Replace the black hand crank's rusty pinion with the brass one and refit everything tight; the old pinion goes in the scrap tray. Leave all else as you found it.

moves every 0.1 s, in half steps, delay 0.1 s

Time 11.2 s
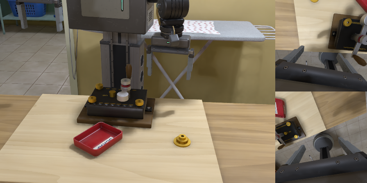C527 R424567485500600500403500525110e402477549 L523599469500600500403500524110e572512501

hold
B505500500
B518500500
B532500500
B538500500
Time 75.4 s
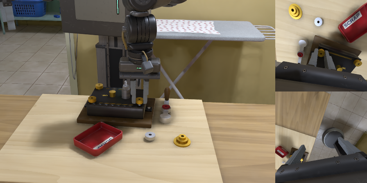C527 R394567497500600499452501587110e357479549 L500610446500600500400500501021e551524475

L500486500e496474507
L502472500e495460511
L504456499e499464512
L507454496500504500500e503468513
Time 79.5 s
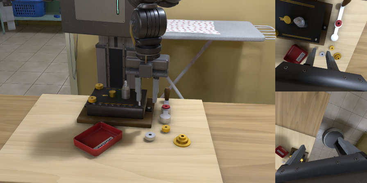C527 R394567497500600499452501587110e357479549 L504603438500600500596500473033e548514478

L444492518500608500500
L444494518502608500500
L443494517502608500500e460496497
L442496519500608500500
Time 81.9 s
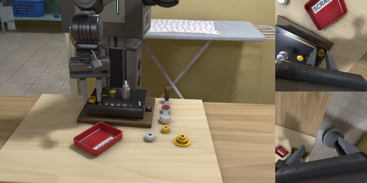C527 R394567497500600499452501587110e357480549 L465611450500600500401500488023e514511478

hold
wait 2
L500500502500454498500
L500500502502408499500
L500500500500388500500
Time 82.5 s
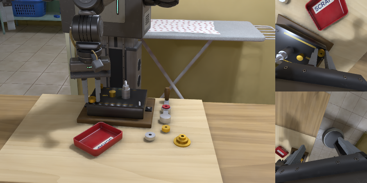C527 R394567497500600499452501587110e357480549 L465611451500600500403500476022e514511477

L500500500500388500500
L500500500500388500500
L500500500500386500500
L500500500500386500500
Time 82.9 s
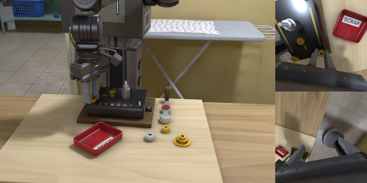C527 R394567497500600499452501587110e357480549 L465611451500600500453500412021e517517475

L502500500500386500500e510518492
L502500500500386500500
L502500500500386500500e505514495
L500500502500386500500e500502500
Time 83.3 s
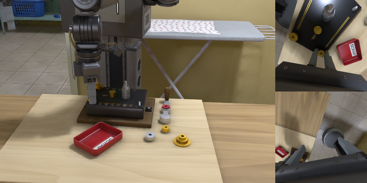C527 R394567497500600499452501587110e357479548 L465611450500600500534500406021e519521473

L500500502500386500500
L500500502500388500500e500500500
L500500502500388500500
L500500502500388500500e498496501
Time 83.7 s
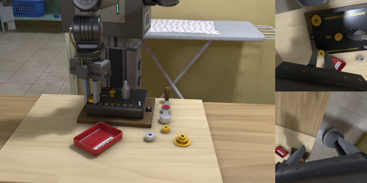C527 R394567497500600499452501587110e357479549 L465611450500600500593500464021e519522473

L500500502500388500500
L500500502500386500500e498496501
L500500502500386500500
L500500502500386500500e498496501
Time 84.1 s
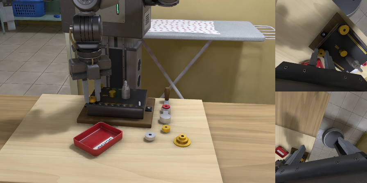C527 R394567497500600499451501587110e357480549 L465611450500600500589500545021e519522473

L500500502500386500500
L500500502500388500500e498496501
L500500502502388500500
L500500502502386500500e500500500
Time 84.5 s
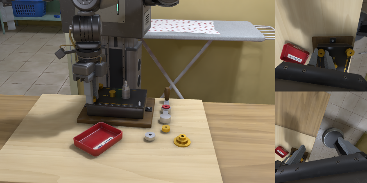C527 R394567497500600499452501587110e357480549 L465611450500600499536500593021e519522473

L500500502500388500500e500500500
L500500500500386500500e498496501
L500500500500386500500
L500500500500386500500e503516495
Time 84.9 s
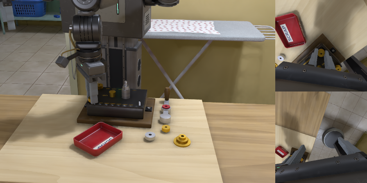C527 R394567497500600499452501587110e357479549 L465611451500600500445500584021e519522473

L500500500500394500500e500500500
L500500500500434500500
L500500500500476500500
hold
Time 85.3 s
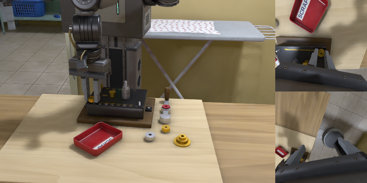C527 R394567497500600499452501587110e357480549 L465611451500600500404500528021e519523473

hold
L500500500500500500510
L500500500500500500509
hold
hold
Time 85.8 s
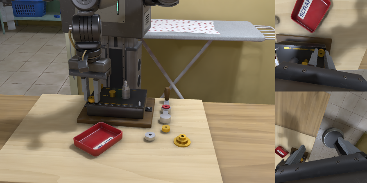C527 R394567497500600499452501587110e357480549 L465611451501600500404501527026e519523473

L500500500500508502500
L500500500500546502500e499486504
L500500500500590500500
L500500502500610500500
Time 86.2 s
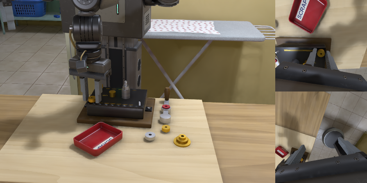C527 R394567497500600499452501587110e357479549 L465611450500600500408500540030e519522473

L500500502500612500500e489476510
L500498500500614500500
L500498500500614500500
L500500500500614500500e487476511
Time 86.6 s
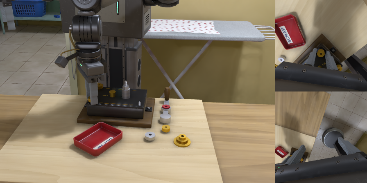C527 R394567497500600499452501587110e357480549 L465611451500600500468500595030e517517475

L500500500500614500500e492486506
L500498500500614500500
L500500500500614500500e502500499
L500500500500614500500e505504497
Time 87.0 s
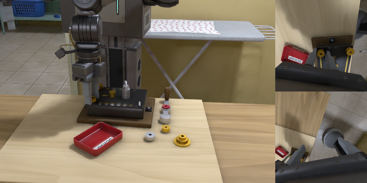C527 R394567497500600499452501587110e357480549 L465611451500600500549500587030e515513477

L502500500500614500500
L500500498500614500500e502502500
L498498500500616500500
L500500502500614500500e504502499
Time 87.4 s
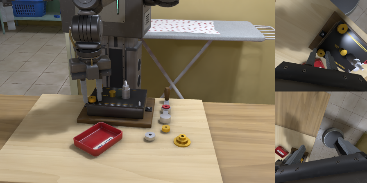C527 R394567497500600499452501587110e357479549 L465611450500600500598500520030e515514476

L500498500500612502500
L502502500500614500500e502502499
L500500500500614500500e500504498
L500500500500614500500e502504499
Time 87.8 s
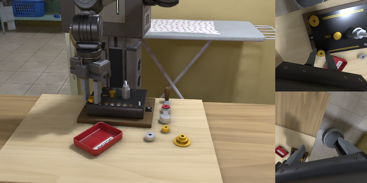C527 R394567497500600499452501587110e357479549 L465611450500600500580500440030e516513476

L500498500500614500500e502502499
L500500500500614500500
L500500500500614500500e500496502
L500500502500616500500e500498502
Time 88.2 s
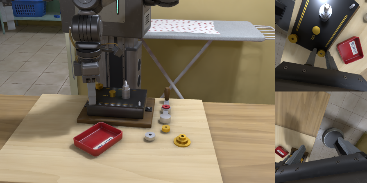C527 R394567497500600499452501587110e357479549 L465611450500600500508500400030e516514476

L501500502500614500500e502504499
L500500500500614500500
L500500500502614500500
L500498500500614500500
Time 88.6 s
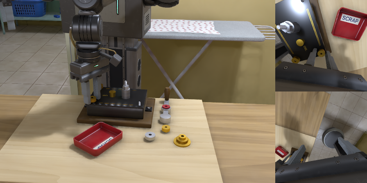C527 R394567497500600499452501587110e357480549 L465611451500600500431500428030e516513477

L500498500500606500470
L500500502500566500500
L500500500500526500500
hold
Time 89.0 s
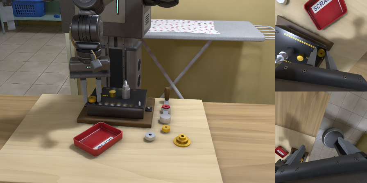C527 R394567497500600499452501587110e357480549 L465611451500600500400500491024e513509479

L500500500500492500500
L500500500500452500500
L500500500500410500500
L500500500500390500500
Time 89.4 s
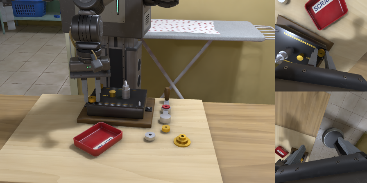C527 R394567497500600499452501587110e357480549 L465611451500600500402500479023e514510478

L500500500500386500500
L500500500500386500500
L502500500500386500500
L502500500500386500500
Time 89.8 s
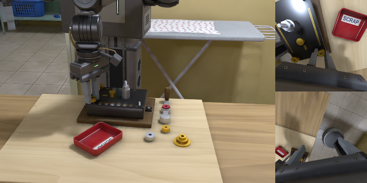C527 R394567497500600499452501587110e357480549 L465611451500600500450500413023e517515476

L502500500500386500500
L502500500500386500500
L502500500500386500500
L502500500500388500500e503508497
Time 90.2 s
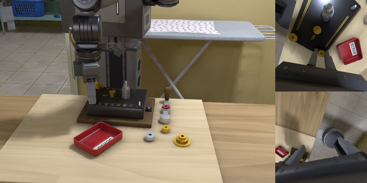C527 R394567497500600499452501587110e357480549 L465611450500600500533500405023e519521473

L501500502500386500500e500498500
L501500502500386500500e498496501
L501500502500386500500e496498501
L501500502500386500500e498500500
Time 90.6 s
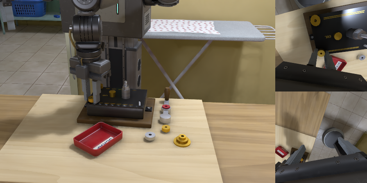C527 R394567497500600499452501587110e357479549 L465611450500600500592500461023e519522473

L500500502500386500500e498500500
L500500502500386500500e498502500
L500500502500386500500e498498501
L500500502500386500500e500496502
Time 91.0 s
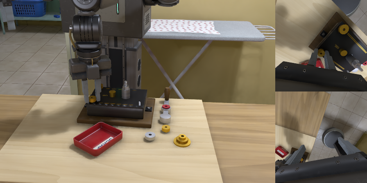C527 R394567497500600499451501587110e357479548 L465611450500600500590500544023e519522473

L500500502500386500500e500500500
L500500502500386500500e500500500
L500500502500386500500e498500500
L500500502500386500500
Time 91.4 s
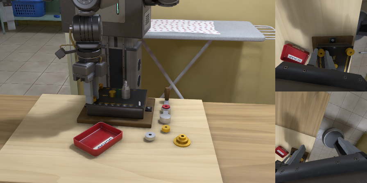C527 R394567497500600499452501587110e357479549 L466611450500600500527500596023e519522473

L498500501500386500500e500502500
L498500500500386500500e498498501
L498500500500386500500e500496502
L498500500500386500500
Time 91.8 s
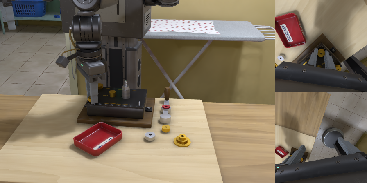C527 R394567497500600499451501587110e357480549 L466611451500600500445500584023e519522473

L498500500500394500500
L500500500500432500500e503510497
hold
L500500500500496500500
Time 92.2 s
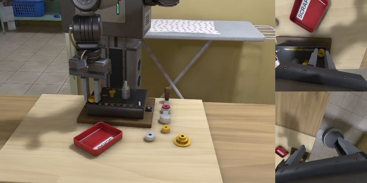C527 R394567497500600499452501587110e357479549 L465611451500600500404500528023e520524472

hold
hold
L500500500500500500510
L500500500500500500507
hold
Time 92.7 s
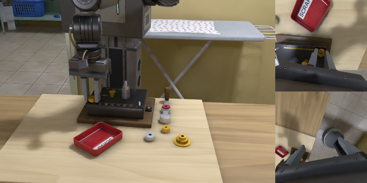C527 R394567497500600499452501587110e357479549 L465611451500600500404500526023e520524472

hold
L500500500500508500500
L500500500500548500500
L500498500500590500500
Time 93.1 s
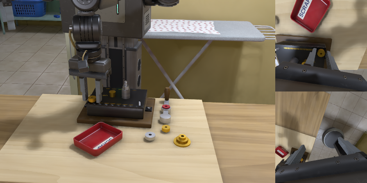C527 R394567497500600499452501587110e357479549 L465611451500600500404500528033e520524472

L500498500500608500500e492476508
L500500500500612500500
L500500500500614500500
L500500500500616500500e491474510
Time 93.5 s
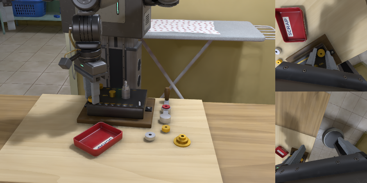C527 R394567497500600499452501587110e357480549 L465611451500600500439500579030e518520474

L500500500500614500500
L500500500500614500500
L500498502500614500500
L500498500500614500500
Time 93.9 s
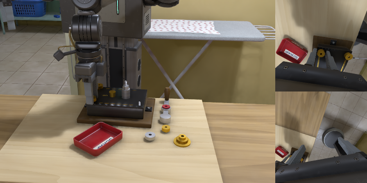C527 R394567497500600499452501587110e357480549 L465611451500600500530500595030e516515476

L500500500500614500500e502498500
L500500500500614500500
L502500500500612500500e505504497
L500500500500614500500
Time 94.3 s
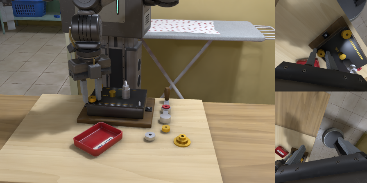C527 R394567497500600499452501587110e357479549 L465611451500600500592500540030e515513477

L500502500500614500500e502504499
L500498500500614500500
L500500500502614500500e502502499
L500498500500614500500e505504497
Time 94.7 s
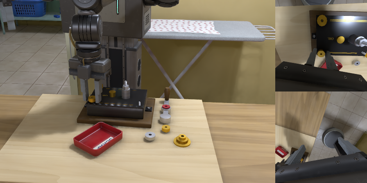C527 R394567497500600499452501587110e357480549 L465611451500600500595500468030e515513477

L500500500500614500500
L500500500500614500500e502502500
L500500502500614500500
L500500500500614500500e504502499
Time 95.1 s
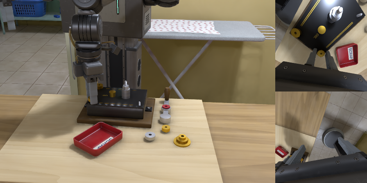C527 R394567497500600499452501587110e357480549 L465611450500600500529500404030e515513477

L500498500500614500500e503504497
L502500500502614500500
L500500500502614500500e495490505
L500500500500614500500
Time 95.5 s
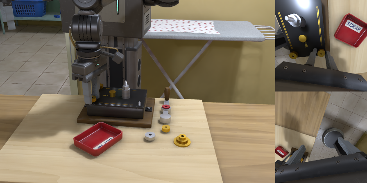C527 R394567497500600499452501587110e357479549 L465611451500600500447500415030e516513476

L500500500500614500500
L500498502500606500470
L500500502500566500500
L500500500500524500500
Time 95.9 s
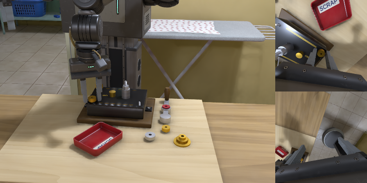C527 R394567497500600499452501587110e357479549 L465611451500600500402500482030e513510479

hold
L500500500500492500500
L500500500500452500500
L500500500500410500500
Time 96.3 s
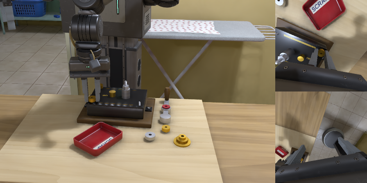C527 R394567497500600499452501587110e357479549 L465611451500600500400500491021e513509479

L500500500500390500500
L500500500500386500500
L500500500500386500500
L502500500500386500500
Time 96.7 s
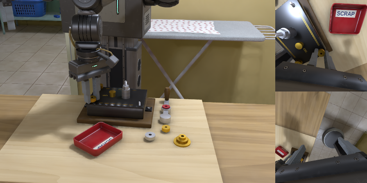C527 R394567497500600499452501587110e357479549 L465611451500600500433500426021e516514476

L502500500500384500500
L502500500500386500500e508516494
L502500500500386500500
L502500500500386500500
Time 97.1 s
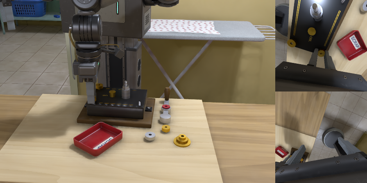C527 R394567497500600499452501587110e357479549 L465611450500600500512500401021e518518474

L502500500500386500500
L501500502500386500500e500506498
L501500502500386500500
L501500502500386500500e498496501
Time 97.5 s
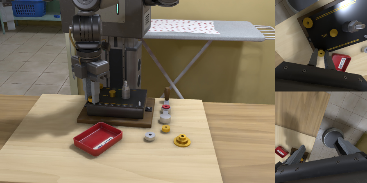C527 R394567497500600499452501587110e357480549 L465611450500600500576500434021e519522473

L501500502500388500500
L501500502500386500500e496496501
L500500502500384500500e496498501
L500500502500386500500e496496501
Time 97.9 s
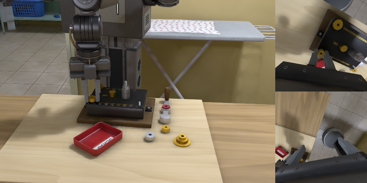C527 R394567497500600499452501587110e357480549 L465611450500600500597500523021e519522473

L500500502500386500500
L500500502500386500500e498500500
L500500502500386500500e498502500
L500500502500386500500e498496501
